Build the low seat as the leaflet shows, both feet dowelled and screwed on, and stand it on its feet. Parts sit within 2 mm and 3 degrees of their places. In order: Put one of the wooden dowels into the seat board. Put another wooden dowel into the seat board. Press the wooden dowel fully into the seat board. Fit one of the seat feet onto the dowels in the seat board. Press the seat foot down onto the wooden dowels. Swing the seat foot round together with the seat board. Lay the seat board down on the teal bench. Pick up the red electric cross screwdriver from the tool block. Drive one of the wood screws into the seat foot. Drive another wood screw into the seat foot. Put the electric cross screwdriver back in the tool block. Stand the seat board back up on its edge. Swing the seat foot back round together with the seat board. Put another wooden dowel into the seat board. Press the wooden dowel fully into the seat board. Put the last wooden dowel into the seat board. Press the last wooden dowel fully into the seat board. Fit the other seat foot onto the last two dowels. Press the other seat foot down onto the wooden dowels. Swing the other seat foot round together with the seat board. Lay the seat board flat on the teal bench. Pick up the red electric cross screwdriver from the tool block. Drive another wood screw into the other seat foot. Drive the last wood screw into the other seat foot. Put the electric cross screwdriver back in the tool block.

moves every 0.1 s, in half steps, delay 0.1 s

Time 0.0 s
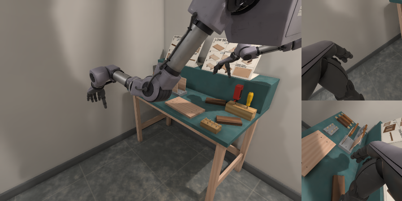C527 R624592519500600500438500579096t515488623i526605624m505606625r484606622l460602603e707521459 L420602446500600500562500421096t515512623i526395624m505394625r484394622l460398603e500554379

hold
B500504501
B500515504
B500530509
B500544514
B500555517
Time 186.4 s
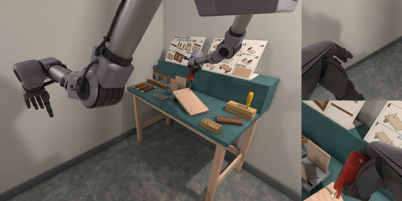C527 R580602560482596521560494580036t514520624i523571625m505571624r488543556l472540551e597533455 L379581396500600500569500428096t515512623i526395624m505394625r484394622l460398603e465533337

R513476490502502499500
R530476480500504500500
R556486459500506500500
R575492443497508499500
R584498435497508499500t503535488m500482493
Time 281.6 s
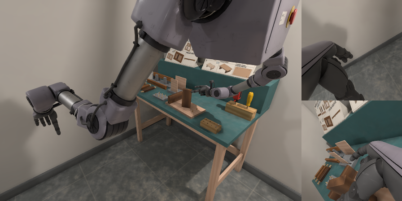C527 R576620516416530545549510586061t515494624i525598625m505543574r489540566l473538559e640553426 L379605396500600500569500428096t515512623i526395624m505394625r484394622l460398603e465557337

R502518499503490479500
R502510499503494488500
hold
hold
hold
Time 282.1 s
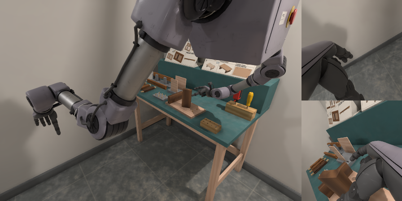C527 R577624516418542539543499590061t515494624i525598625m505543574r489540566l473538559e640553428 L379605396500600500569500428096t515512623i526395624m505394625r484394622l460398603e465557337

L500502500
R500510500e500510500 L500510500e500510500
R500526500e500526500 L500526500e500524500
R500538500e500538500 L500536500e500538500
R500536500e502536499 L500534500e500536500
R500524500e502524499 L498522501e500526500
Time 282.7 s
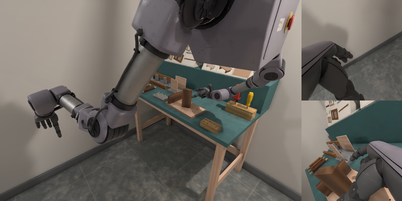C527 R577629516418542539543500590061t515494624i525598625m505543574r489540566l473538559e640557428 L379609396500600500569500428096t515512623i526395624m505394625r484394622l460398603e465561337

hold
hold
hold
L502502499
hold
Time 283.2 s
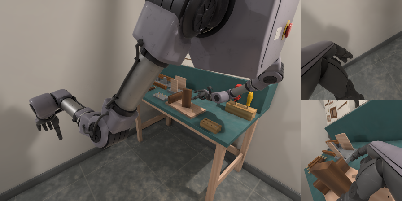C527 R577632516418542539543500590061t515494624i525598625m505543574r489540566l473538559e640560428 L378612396500600500569500428096t515512623i526395624m505394625r484394622l460398603e464564337

Rm500500501
Rt500498500i500502500m500501512r500499505l500499501
Rt500496499i500505499m500510532r500501525l501497515
Rt500495499i501506499m500538547r499527550l499510539
Rt500495499i501505499m500560538r496554549l492543547
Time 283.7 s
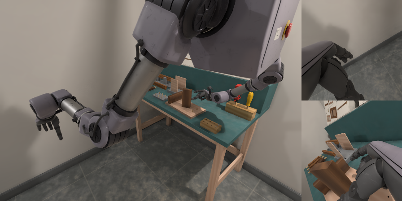C527 R577632516418542539543500590067t515492624i526602625m505546596r489538582l474535568e640560428 L379612396500600500569500428096t515512623i526395624m505394625r484394622l460398603e465565337

Rm500546519r495563529l487564529
Rm500527502r497537508l490550508
Rm500511499r498516499l494527494
Rr499508499l498510495
R495502503t500503501i499493501m500494500r500499499l502491503
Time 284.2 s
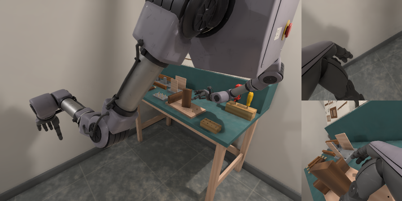C527 R577632516418542539543500590096t515488623i526606624m505604625r484601622l461598605e640560428 L379612396500600500569500428096t515512623i526395624m505394625r484394622l460398603e465565337

R485506505t500507501i499489501m500487500r501493499l502490504
R478510506500502500500t500510501i499487501m500487500r501489500l502490504
R477510506t500511500i499489500m500490500r501490500l501496500
R479510507498502501500t500510500i499490500m500491500r501490500l501494500
R478510510t500511500i499489500m500490500r501489500l502492499
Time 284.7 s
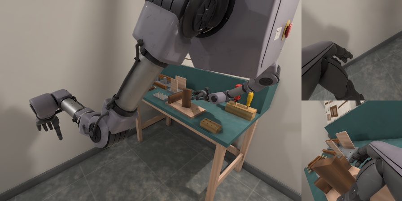C527 R573634517419542540544500590079t515498624i525591625m505591625r485593622l464586610e637562428 L378612396500600500569500428096t515512623i526395624m505394625r484394622l460398603e465565337

R479510507500502500500t500511500i499489500m500489500r501489500l501495498
R481510507t500512500i499489500m500489500r501489500
R487508506t500511500i500495500m500495500r500495500l500502499
R487506506t500504500i500496500m500496500r500495500l500498500
R489506505t500504500
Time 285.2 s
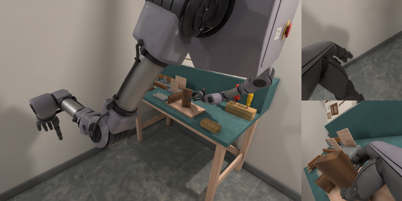C527 R568636519419542541545500590045t515516624i523576625m505576625r487577622l465578609e631565430 L379612396500600500569500428096t515512623i526395624m505394625r484394622l460398603e465565337

R489506505t500499500i500499500m500500501
R490504507t501511499i500494499m500498500
R490504507t500501500i500499500m500499500
R493506503t500504500i500498500
Rt499497500i500503500m500501500
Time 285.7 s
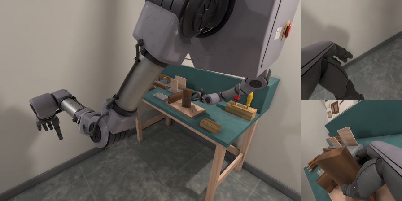C527 R566637521419542541545500589037t516521624i523572625m505574625r487575622l466575609e628567431 L379612396500600500569500428096t515512623i526395624m505394625r484394622l460398603e465565337

Ri500502500
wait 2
Rt500503500i500497500m500496500r500496500l501496500
Rt500504500i500496500m500495500r500495500l501495500
Rt500504500i500496500m500495500r500495500l501495500
Rt500504500i500496500m500495500r500495500l501495500
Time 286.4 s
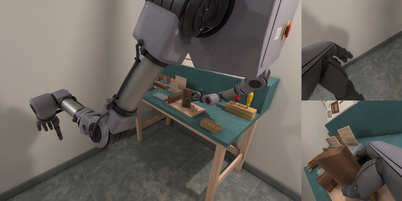C527 R565638521419542540545500589036t515521624i523572625m505572625r487572622l467572609e628567431 L379612396500600500569500428096t515512623i526395624m505394625r484394622l460398603e465565337

Ri500496500m500495500r500495500l501495500
Rt500503500i500496500m500495500r500495500l501495500
Rt500503500i500496500m500495500r500495500l501495500
Rt500503500i500496500m500495500r500495500l501495500
Rt500503500i500496500m500495500r500494500l501495500
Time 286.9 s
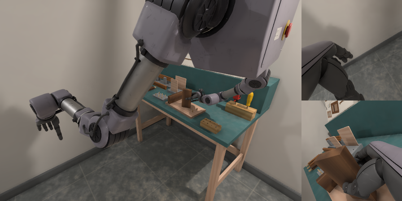C527 R565638521419542541545500589025t515526624i522566625m505564625r488564622l468565609e628567431 L379612396500600500569500428096t515512623i526395624m505394625r484394622l460398603e465565337

Rt500499500i500495500m500499500r500500499l501495500
Ri500495500l501495500
Ri500497500m500501499l501495500
Rt502524494i499491497m500493498r500498500l500499500
Rt505544481i499482492m500487495r500496499l500498499
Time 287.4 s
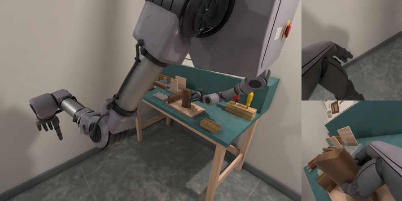C527 R565638521419542541545500589023t515523624i522560626m505562625r488563621l470558609e628567431 L379612396500600500569500428096t515512623i526395624m505394625r484394622l460398603e465565337

Rt508555468i498473486m500484493r500494498
Rt507551469i498471485m500484492r500494498l500496499
Rt508552468i497469484m500481491l500497499
Rl500497499
Rl500497499
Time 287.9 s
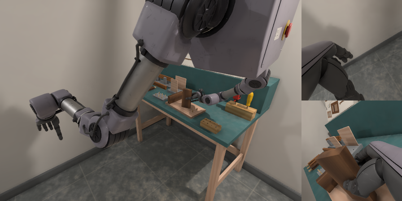C527 R565638521419542541545500589017t515529624i522561626m505561625r488560621l470558609e628567431 L379612396500600500569500428096t515512623i526395624m505394625r484394622l460398603e465565337

Rl499497499
Rl499498500
R499490498499502503500l499498500
R499470498496504506500l499498500
R501464497495506513500l499497499
R505478497494510525500l499496499
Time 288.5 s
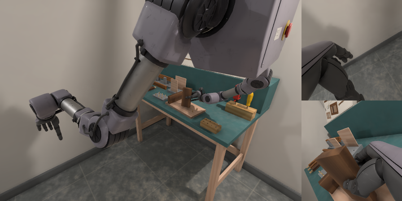C527 R565635521419541541546502589017t515529624i522561626m505561625r488560621l470558609e629566430 L378612396500600500569500428096t515512623i526395624m505394625r484394622l460398603e465565337

R505490496491514533500l499497499
R503496492490516535500l499498500
R503498492490516535500l499498500
R504498494490516535500l499498499
R504496494491516533500l499496499
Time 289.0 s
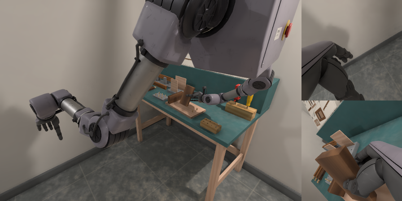C527 R566631519415520550553524581017t515529624i522561626m505561625r488560621l470558609e630567427 L379612396500600500569500428096t515512623i526395624m505394625r484394622l460398603e465565337

R504496494490516535500l499497499
R503498492490516535500l499498500
R501496493489516534500l499498500
R499496494489516534500l499498500
R501498493492516535500l499497499
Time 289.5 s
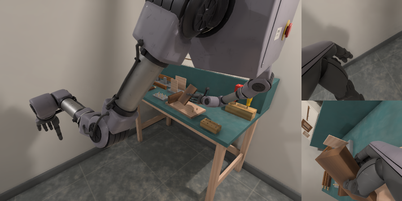C527 R567630518421500561553548570017t515529624i522561626m505561625r488560621l470558609e628569424 L379612396500600500569500428096t515512623i526395624m505394625r484394622l460398603e465565337

R501500493492516535500l499496499
R502500495490516535500l499497499
R501502493490516535500l498498500
R499504494490516535500l498498500
R499506494491514533500t507551468l498498500
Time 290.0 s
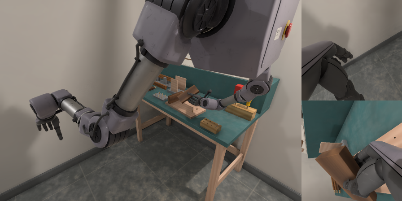C527 R568629517433482572544568558017t515529624i522561626m505561625r488560621l470558609e624571421 L379612396500600500569500428096t515512623i526395624m505394625r484394622l460398603e465565337

R499504494492516535500l498497499
R501504493492516535500l498496499
R499504494490516535500t508551469m500481490l498496499
R499504494490514535500l498498499
R497502495492516535500l498498499
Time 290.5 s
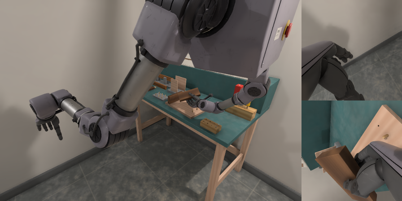C527 R569630515452470582527584547017t515529624i522561626m505561625r488560621l470558609e620572418 L379612396500600500569500428096t515512623i526395624m505394625r484394622l460398603e465565337

R499502494491516533500l498498500
R497504495489516534500l498499500
R500504496492514535500l498499500
R499502494492516535500l498497499
R499502494492516535500m500480490l498498500
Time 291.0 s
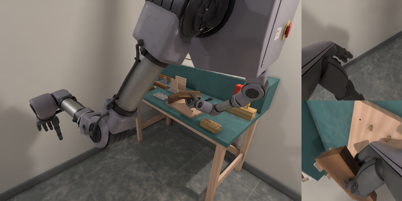C527 R569631514474465590506593538017t515529624i522561626m505561625r488560621l469559609e617574416 L379612396500600500569500428096t515512623i526395624m505394625r484394622l460398603e465565337

R499502494492516535500l498498500
R499502494492516535500l498498500
R497502495491518533500l498497499
R497502495489518534500l498497499
R498500496492518535500l498498500
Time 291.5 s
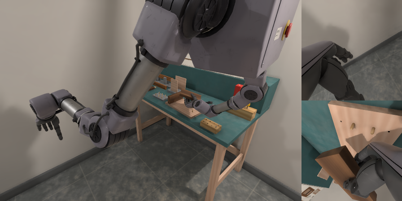C527 R570631513495468594484594531017t515529624i522561626m505561625r488560621l470558609e614575413 L379612396500600500569500428096t515512623i526395624m505394625r484394622l460398603e465565337

R500500496492516535500l497499500
R500500496492516535500t507551469l497499500
R500500496492518535500l498497499
R500500496491518533500l498498500
R497500495492518535500l497498500
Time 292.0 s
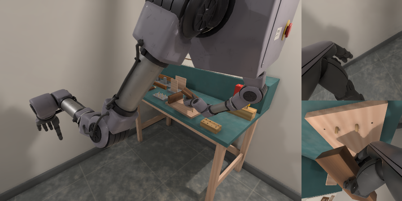C527 R571632512519477596461587528017t515529624i522561626m505561625r488560621l469559609e612576410 L379612396500600500569500428096t515512623i526395624m505394625r484394622l460398603e465565337

R500500496492516535500l497498500
R500498496492518535500l497497499
R500498496493518532500l497497499
R498498496491520533500l497498500
R498498496491520533500l497499500
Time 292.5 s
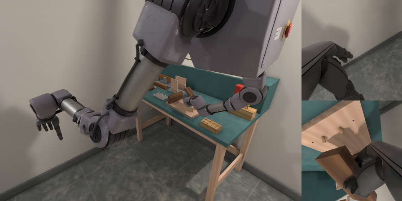C527 R571633510540495591439573531017t515529624i522561626m505561625r488560621l470558609e610576408 L379612396500600500569500428096t515512623i526395624m505394625r484394622l460398603e465565337

R501498497491520533500l497499500
R501498497492518530500m500480489l497498500
R501498497493518532500l497498500
R501498497491520533500l497498500
R503498497491520533500l497497499
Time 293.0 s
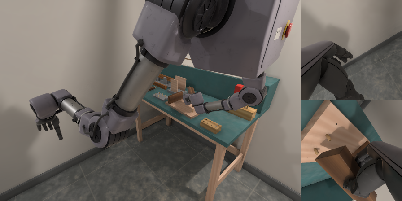C527 R572633509553514584427558536017t515529624i522561626m505561625r488560621l469559609e609576406 L379612396500600500569500428096t515512623i526395624m505394625r484394622l460398603e465565337

R501498497491520533500l497497499
R503498497491520533500l497498500
R501498497491520533500l497499500
R504500498492520530500l497499500
R504502498492522530500r500495499l497498500
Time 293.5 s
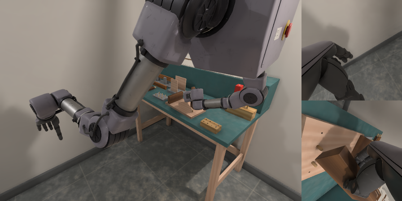C527 R573634508559540570420536547017t515529624i522561626m505561625r488560621l469559609e609576405 L379612396500600500569500428096t515512623i526395624m505394625r484394622l460398603e465565337

R504504498490522531500l497498500
R503506497490522531500l497498500
R505506497489522529500r500494498l497497499
R505508497489522529500l497497499
R504508498489522529500l497498500
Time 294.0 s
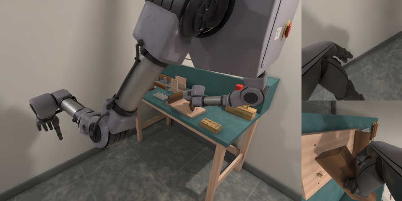C527 R574636506558561554423520560017t515529624i522561626m505561625r488560621l470559609e610576406 L379612396500600500569500428096t515512623i526395624m505394625r484394622l460398603e465565337

R504508498489522529500i497468483l496499500
R505508497489522529500l496499500
R506508499489522529500l497498500
R506508499488524532500l497498500
R506508499488524532500l497498500
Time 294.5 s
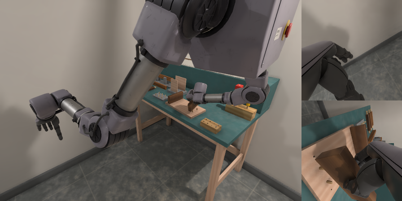C527 R575640505548580536433507574017t515529624i522561626m505561625r488560621l469559609e613575408 L379612396500600500569500428096t515512623i526395624m505394625r484394622l460398603e465565337

R505508497490520527500l497498499
R505506497492516521500m500479489l497498499
R502504499495510513500l496498500
Rl496500500
Rl496500500
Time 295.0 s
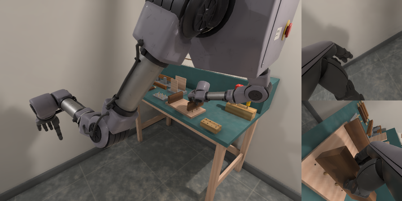C527 R576642504535590524444500583017t515529624i522561625m505561625r488560621l469559609e617574410 L379612396500600500569500428096t515512623i526395624m505394625r484394622l460398603e465565337

R500498500500500500500l496499500
Rl496499500
R500500500497500499500
R498504501495498498500
R496506502493496494500
R496508502493496494500
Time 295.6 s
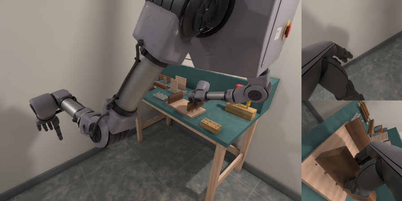C527 R576642504536591522443502582017t515529624i522561625m505561625r488560621l469560609e617574410 L379612396500600500569500428096t515512623i526395624m505394625r484394622l460398603e465565337

R496508502494498496500
R500508500
R500506500499500498500
R500506500
R498506501
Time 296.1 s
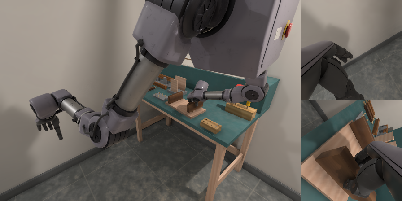C527 R575645504538590519442507581017t515529624i522561625m505561625r488560621l469560609e615575412 L379612396500600500569500428096t515512623i526395624m505394625r484394622l460398603e465565337

R501504502
R500506500
R500508500
R500512500
R500514500
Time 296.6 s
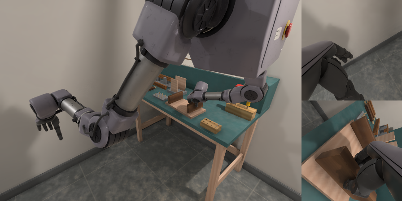C527 R575646504539590520442507581017t515529624i522561625m505561625r488560621l469560609e614575412 L379612396500600500569500428096t515512623i526395624m505394625r484394622l460398603e465564337

R502514499
hold
R502512499
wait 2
R502504499t504530489i499484494m500489495r500497499
R502498499t500501500i500500501m500499500r500500501
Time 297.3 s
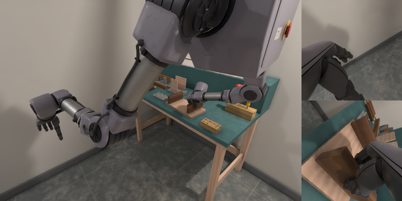C527 R575647504539590520442507581017t514528624i522560625m505560625r488560621l469560609e613575412 L379612396500600500569500428096t515512623i526395624m505394625r484394622l460398603e465565337

R502498499t500499500i500501500m500501500r500501500l500501500
R502494499
R502472499t500500499i500500499m500501499r500501499l500502500
R500446500i500500499r500501500l500502500
R501438502502510504500t500496499i500504499m500504499r500505500l499505500
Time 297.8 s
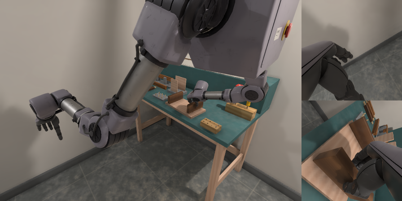C527 R575643504538590520442507581023t515525624i522563626m505563625r488561621l469561609e615575412 L378612396500600500569500428096t515512623i526395624m505394625r484394622l460398603e465565337

R503450501503522505500t500495500i501508500m500508500r499509500l498509501
R503470501502530508500t500493500i501511500m500510500r499511500l498511501
R501488502502536510500t500493501i501511501m500511501r499512500l497512500
R500498504505536511500t500492500i501510500m500511500r499511500l498511500
R502500504505536511500t500491500i501510500m500511500r499511500l498511500
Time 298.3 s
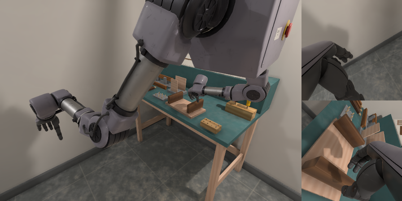C527 R576634504536593513462502592042t515517624i523575626m505574625r487575621l466575609e616574412 L379612396500600500569500428096t515512623i526395624m505394625r484394622l460398603e465565337

R502500504502536510500t500490500i501511500m500511500r499511500l498511500
R503500501502536510500t500489500i501511500m500511500r499511500l498510499
R501500502504536509500t500489500i501511500m500511500r499511500l498509498
R503500501504536509500t500488500i501511500m500511500r499511500l498509497
R502500504504536509500t501488500i501511500m500511500r499511500l498509496
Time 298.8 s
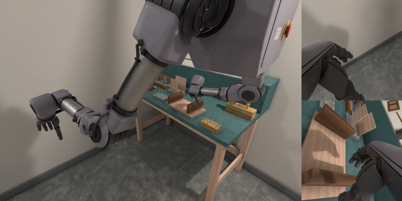C527 R576634505530595506493496600075t514502624i525592626m505592625r485592622l463591608e611576412 L379612396500600500569500428096t515512623i526395624m505394625r484394622l460398603e465565337

R503500503503536512500t501489499i501508500m500512500r499511500l498509496
R503500501503536512500t501492499i501508499m500509500r499509500
R503498501504536509500m500506500l499505497
R501500502504534509500
R503500503502534510500
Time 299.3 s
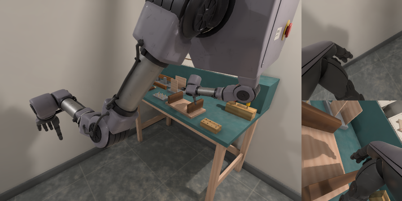C527 R576634505522598501525494597096t515488623i526604625m505606625r484606622l461600604e607576414 L379612396500600500569500428096t515512623i526395624m505394625r484394622l460398603e465565337

R505500502502536510500
R503498503502536510500
R503500501505536511500
R503500501504536509500
R504500500502536510500
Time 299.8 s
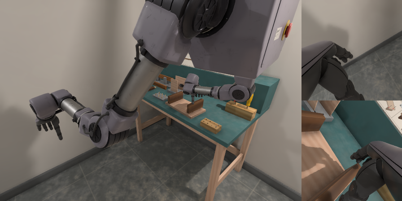C527 R577634505512599499555495584096t515488623i526604625m505606625r484607622l461599605e603577417 L378612396500600500569500428096t515512623i526395624m505394625r484394622l460398603e465565337

R501500502502536510500
R503500503504536509500
R503500501504534509500
R503500501502528510500
R503500501501522506500
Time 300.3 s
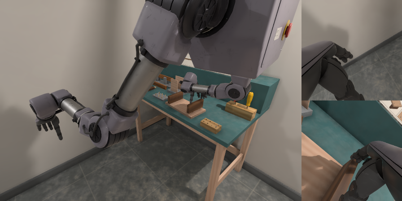C527 R577634506503600499577498564096t515488623i526604625m505606625r484607622l461599605e600577421 L379612396500600500569500428096t515512623i526395624m505394625r484394622l460398603e465565337

R502500499501512502500
hold
R499500498500500500500
R500500500
hold
R498504501
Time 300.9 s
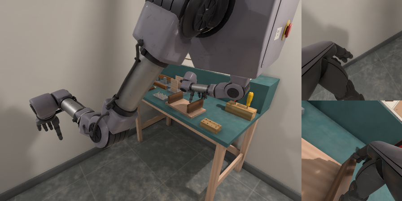C527 R577634506500600500583500556096t515488623i526604625m505606625r484607622l461599605e600577422 L379612396500600500569500428096t515512623i526395624m505394625r484394622l460398603e465565337

R499510498
R499512498501500502500
R499512498
R500512500
R499514498
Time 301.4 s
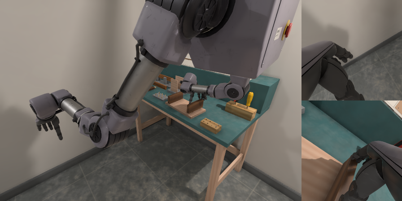C527 R577636506500600500583500556096t515488623i526604625m505606625r484607622l461599605e599577422 L379612396500600500569500428096t515512623i526395624m505394625r484394622l460398603e465565337

R499516498
R499518498
R499522498
R499526498t500501500m500500501
R498528496
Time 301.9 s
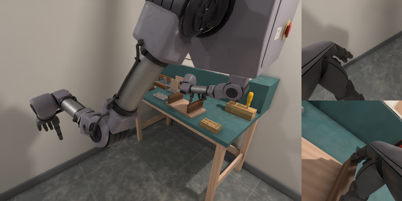C527 R577637506502600501583498556096t515486622i526604625m505606624r484607622l461599605e598577422 L379612396500600500569500428096t515512623i526395624m505394625r484394622l460398603e465564337

R499530494
R499528494t501503501m500500502
Rt502504502
Rt502505502m500500503
Rt503506502
